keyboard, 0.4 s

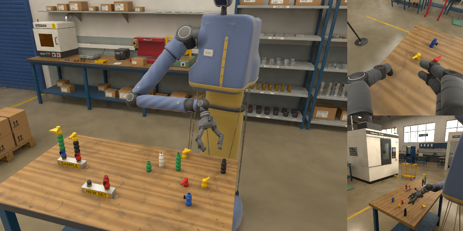R 215 713 1204, 13 66 -74, -98 -2 -18, 70, tips 0 -47 176, 15 45 178, -15 45 178. Camera 867, 0 40 92, 100 -1 0

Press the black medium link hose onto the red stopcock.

> d51 f24 w5 q6
